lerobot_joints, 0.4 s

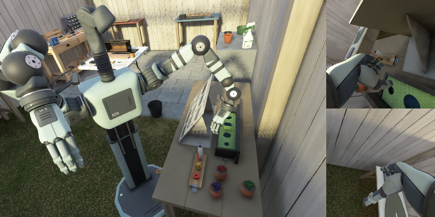R joints 162 26 53 79 76 -34 -43, 498 -210 1396, 0 0 -100, 100 0 0, 81, tips 13 -10 103, 18 89 104, 3 90 105, -11 90 102. L joints 143 42 -30 98 -27 -50 -113, 378 405 1000, 0 2 -100, -12 99 2, 44, tips 13 -11 105, 18 -68 105, 4 -68 105, -11 -69 102. Torso joints 825. Base. Camera 857 -151 1693, -71 37 -60, 54 84 -12
{"right_j1.pos": 161.5, "right_j2.pos": 25.6, "right_j3.pos": 53.2, "right_j4.pos": 79.0, "right_j5.pos": 76.5, "right_j6.pos": -33.9, "right_j7.pos": -42.6, "right_grip.pos": 100, "right_thumb_x.pos": 12.6, "right_thumb_y.pos": -10.3, "right_thumb_z.pos": 103.3, "right_index_x.pos": 17.7, "right_index_y.pos": 89.0, "right_index_z.pos": 104.3, "right_middle_x.pos": 3.3, "right_middle_y.pos": 89.6, "right_middle_z.pos": 105.3, "right_ring_x.pos": -10.5, "right_ring_y.pos": 89.9, "right_ring_z.pos": 102.2, "left_j1.pos": 142.9, "left_j2.pos": 42.2, "left_j3.pos": -29.8, "left_j4.pos": 98.2, "left_j5.pos": -27.1, "left_j6.pos": -49.8, "left_j7.pos": -112.7, "left_grip.pos": 55, "left_thumb_x.pos": 12.6, "left_thumb_y.pos": -10.7, "left_thumb_z.pos": 104.8, "left_index_x.pos": 18.1, "left_index_y.pos": -67.5, "left_index_z.pos": 105.0, "left_middle_x.pos": 3.5, "left_middle_y.pos": -67.9, "left_middle_z.pos": 105.4, "left_ring_x.pos": -10.7, "left_ring_y.pos": -68.5, "left_ring_z.pos": 102.1, "t1.pos": 824.6, "forward.pos": 0.0, "left.pos": 0.0, "turn_left.pos": 0.0}

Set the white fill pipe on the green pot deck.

{"right_j1.pos": 161.5, "right_j2.pos": 25.7, "right_j3.pos": 53.2, "right_j4.pos": 79.1, "right_j5.pos": 76.5, "right_j6.pos": -33.9, "right_j7.pos": -42.6, "right_grip.pos": 100, "right_thumb_x.pos": 12.5, "right_thumb_y.pos": -10.3, "right_thumb_z.pos": 103.3, "right_index_x.pos": 17.8, "right_index_y.pos": 89.0, "right_index_z.pos": 104.3, "right_middle_x.pos": 3.3, "right_middle_y.pos": 89.6, "right_middle_z.pos": 105.3, "right_ring_x.pos": -10.6, "right_ring_y.pos": 89.9, "right_ring_z.pos": 102.2, "left_j1.pos": 136.8, "left_j2.pos": 32.4, "left_j3.pos": -21.9, "left_j4.pos": 101.6, "left_j5.pos": -28.7, "left_j6.pos": -50.9, "left_j7.pos": -118.3, "left_grip.pos": 55, "left_thumb_x.pos": 12.7, "left_thumb_y.pos": -10.8, "left_thumb_z.pos": 104.8, "left_index_x.pos": 18.1, "left_index_y.pos": -67.3, "left_index_z.pos": 105.0, "left_middle_x.pos": 3.6, "left_middle_y.pos": -67.2, "left_middle_z.pos": 105.3, "left_ring_x.pos": -10.7, "left_ring_y.pos": -68.2, "left_ring_z.pos": 102.2, "t1.pos": 824.6, "forward.pos": -0.1, "left.pos": 0.0, "turn_left.pos": 0.0}
